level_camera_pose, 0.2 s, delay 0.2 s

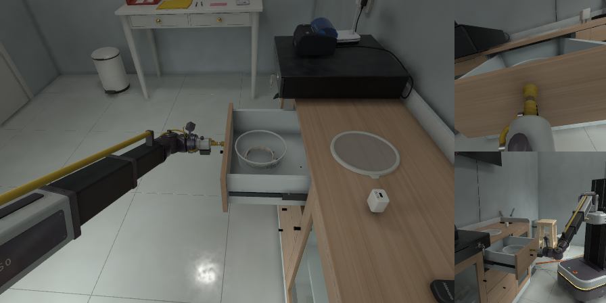R -30 588 685, 100 0 -7, -7 0 -100, 0. Camera 668, -3 67 74, 100 4 0
R492647421600500493493500400000

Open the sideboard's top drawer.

R482647422600500493493500400000
